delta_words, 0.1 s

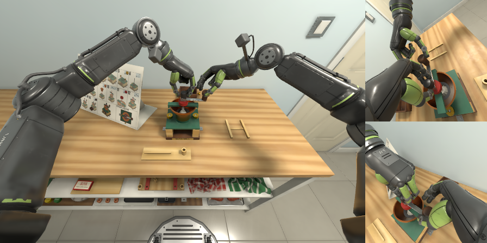R 81 272 435, -60 77 -22, -34 0 94, 37, tips 15 21 124, 24 73 125, 6 73 126, -10 41 66, -22 39 59. L -1 282 428, -2 100 -1, -98 -2 -18, 22, tips 15 -29 123, 25 -68 126, 5 -64 124, -9 -40 62, -21 -40 56. Base. Head 0 46. Camera 498, 0 72 70, 100 0 0

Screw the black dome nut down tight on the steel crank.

R left 1 close 1t501500501i500500500m500500500r500500500l501500499 L up 1 near 1 ccw 24 open 9t500505501i499498500m501494501r500500502l500500502 B500500500 E500500
